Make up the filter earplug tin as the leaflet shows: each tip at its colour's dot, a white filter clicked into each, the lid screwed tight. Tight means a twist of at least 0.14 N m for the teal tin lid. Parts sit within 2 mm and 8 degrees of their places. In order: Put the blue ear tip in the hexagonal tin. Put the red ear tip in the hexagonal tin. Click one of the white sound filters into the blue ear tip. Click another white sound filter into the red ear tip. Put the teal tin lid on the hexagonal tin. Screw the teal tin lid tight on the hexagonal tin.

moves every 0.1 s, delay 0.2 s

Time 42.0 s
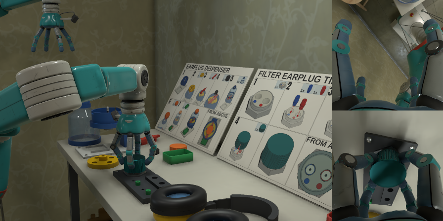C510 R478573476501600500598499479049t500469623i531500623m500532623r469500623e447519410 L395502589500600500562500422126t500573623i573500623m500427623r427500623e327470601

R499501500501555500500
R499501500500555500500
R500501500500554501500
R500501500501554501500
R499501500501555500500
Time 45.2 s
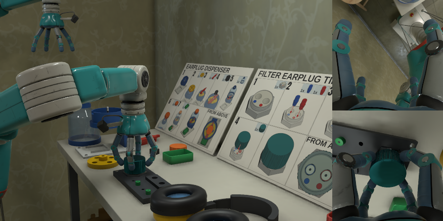C510 R478574476501600501504499600056t500466623i534500623m500535623r466500623e447520409 L395502589500600500562500422126t500573623i573500623m500427623r427500623e327470601

R499498500500446499500m500501500r499500500
R499498500499445499500r499500500
R499499500499445500500t500499500
R500499500499445500500
R500499499500445500500
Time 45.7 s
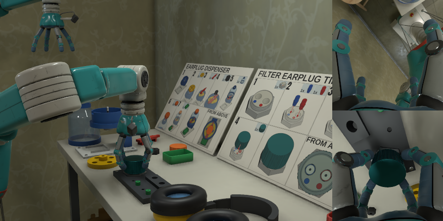C510 R478574476501600501418500557061t500463623i537500623m500537623r463500623e447520409 L395502589500600500562500422126t500573623i573500623m500427623r427500623e327470601

R499499499500444500500
R499498500500445500500
R499498500499445500500
R500499500499445500500
R500499500500445500500
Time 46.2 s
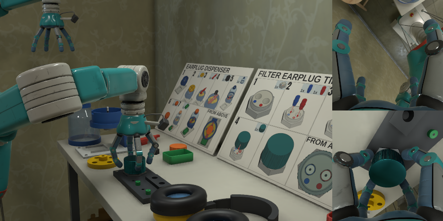C510 R478574476500600501409501459062t500462623i537500623m500537623r463500623e447520409 L395502589500600500562500422126t500573623i573500623m500427623r427500623e327470601

R499499500500445500500
R499499499500445500500
R500499500500445500500
R500498500500449500500
R499499500500468500500
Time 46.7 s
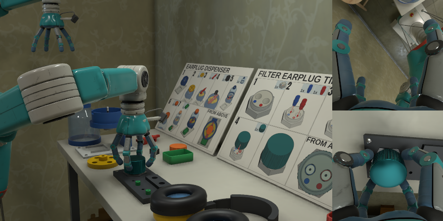C510 R478574476500600500487500401062t500462623i537500623m500537623r463500623e448521409 L395502589500600500562500422126t500573623i573500623m500427623r427500623e327470601

R499499499500488500500
hold
R500498500500500500500
Rt500504500i496500500m500496500r504500500
R499499500i495500500r505500500
